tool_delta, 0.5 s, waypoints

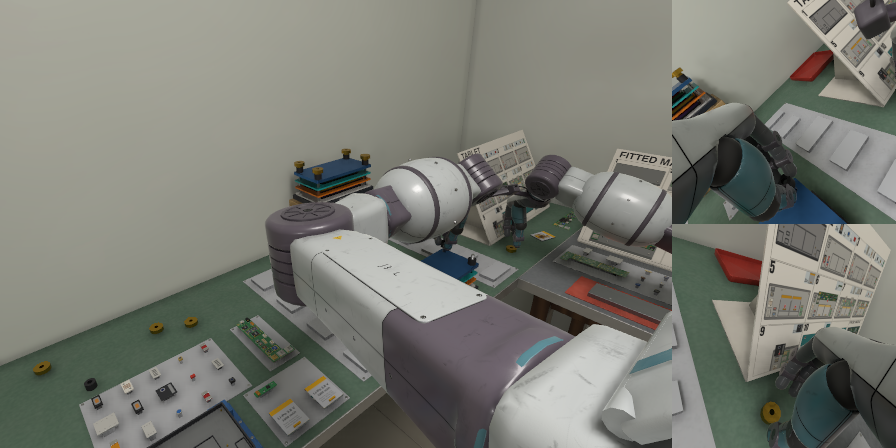R 509 562 1045, 1 100 -1, 17 1 99, 44, tips 21 26 153, 33 90 154, 9 90 154. L 269 498 912, 1 100 8, 26 8 -96, 7, tips 20 -42 153, 34 -70 154, 9 -70 154. Base. Camera 1466, -1 44 90, 100 3 0

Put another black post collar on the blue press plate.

R500500500500500500501t500500500i500501500m500501500 L500501516500500500493t502485495i498511496m499506497 B500500500
